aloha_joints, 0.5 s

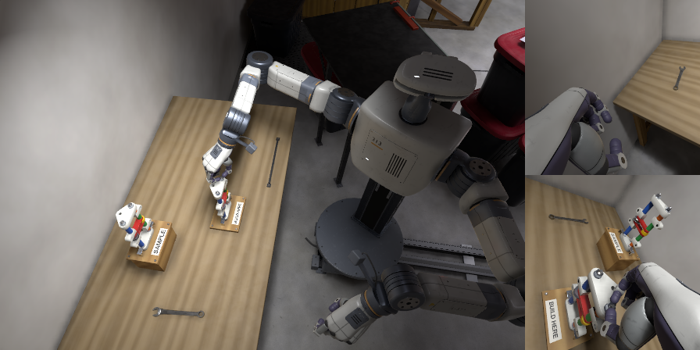R joints 109 86 -98 120 71 -69 48, 498 -394 197, 3 5 -100, 99 -16 2, 2, tips 18 34 106, 18 58 109, 7 44 75, -10 40 67, -22 40 60. L joints 94 45 -75 96 77 -68 57, 632 138 278, 2 -36 -93, -100 4 -4, 14, tips 17 -26 107, 17 -68 108, 6 -43 74, -10 -40 66, -22 -39 60. Torso joints 608. Base. Camera 840 169 1157, -39 -40 -83, -68 73 -4
[1.640, 0.794, -1.302, 1.679, 1.337, -1.183, 0.998, 0.15, 0.017, -0.026, 0.107, 0.017, -0.068, 0.108, 0.006, -0.043, 0.074, -0.010, -0.040, 0.066, -0.022, -0.039, 0.060, 1.901, 1.493, -1.718, 2.086, 1.244, -1.209, 0.831, 0.02, 0.018, 0.034, 0.106, 0.018, 0.058, 0.109, 0.007, 0.044, 0.075, -0.010, 0.040, 0.067, -0.022, 0.040, 0.060, 0.608, 0.000, 0.000, 0.000]

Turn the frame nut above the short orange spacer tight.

[1.640, 0.794, -1.302, 1.679, 1.337, -1.183, 0.998, 0.15, 0.017, -0.026, 0.106, 0.017, -0.068, 0.108, 0.006, -0.043, 0.074, -0.010, -0.040, 0.066, -0.021, -0.039, 0.060, 1.901, 1.494, -1.719, 2.087, 1.242, -1.208, 0.832, 0.05, 0.007, 0.033, 0.106, 0.028, 0.058, 0.109, 0.007, 0.044, 0.075, -0.010, 0.040, 0.067, -0.021, 0.040, 0.059, 0.608, 0.000, 0.000, 0.000]
